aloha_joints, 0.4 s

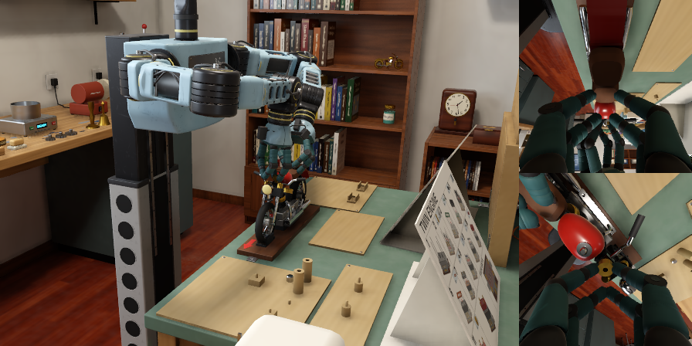R joints 90 29 -96 119 93 -91 131, 327 -76 978, -9 -10 -99, 75 -66 0, 13, tips 18 -15 130, 19 15 130, -19 6 127, -19 -4 127. L joints 79 63 -97 133 -89 45 63, 339 46 972, 1 -62 -79, 100 1 1, 22, tips 18 19 130, 19 -20 130, -19 -13 128, -19 13 128. Torso joints 738. Base. Camera 803 -1242 1370, -38 88 -29, 91 40 2
[1.385, 1.102, -1.698, 2.314, -1.548, 0.783, 1.104, 0.20, 0.018, 0.019, 0.130, 0.019, -0.020, 0.130, -0.019, -0.013, 0.128, -0.019, 0.013, 0.128, 1.578, 0.504, -1.679, 2.079, 1.620, -1.588, 2.290, 0.12, 0.018, -0.015, 0.130, 0.019, 0.015, 0.130, -0.019, 0.006, 0.127, -0.019, -0.004, 0.127, 0.738, 0.000, 0.000, 0.000]

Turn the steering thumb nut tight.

[1.370, 1.097, -1.709, 2.302, -1.561, 0.769, 1.095, 0.06, 0.018, 0.015, 0.129, 0.017, -0.014, 0.129, -0.019, -0.012, 0.128, -0.019, 0.012, 0.128, 1.586, 0.498, -1.690, 2.083, 1.589, -1.599, 2.015, 0.12, 0.018, -0.017, 0.130, 0.019, 0.017, 0.130, -0.019, 0.008, 0.127, -0.019, -0.006, 0.127, 0.740, 0.000, 0.000, 0.000]
